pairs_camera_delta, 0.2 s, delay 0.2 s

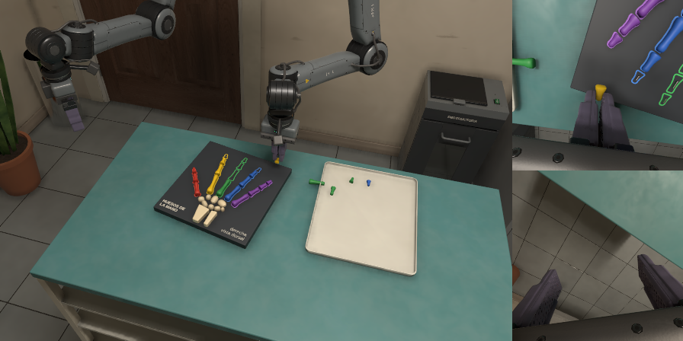R -495 -150 1131, 0 70 71, 46 63 -62, 94. L 65 -44 1190, 1 70 72, -96 -21 21, 8. Base. Camera 892, 0 -70 -72

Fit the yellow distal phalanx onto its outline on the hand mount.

R: position x=+0 y=+0 z=+0 | L: position x=-109 y=-29 z=+28 rotation rx=+0.0 ry=-1.4 rz=-1.1 grip=-8 | base forward=+0 left=+0 turn_left=+0.0
